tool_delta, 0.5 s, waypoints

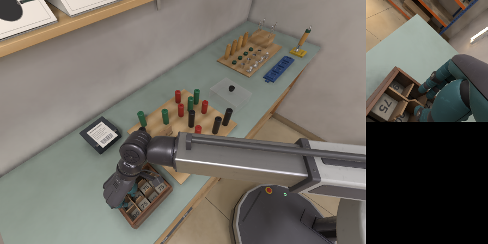R -179 587 121, 2 100 7, -70 6 -71, 20, tips 15 30 122, 24 65 123, 6 65 123, -9 31 77, -18 31 68. Base. Camera 1538, 0 81 59, 100 0 0

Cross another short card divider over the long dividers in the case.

R490450460500503540501t500499500i500501500m500501500r500500500l500501502 B500500500
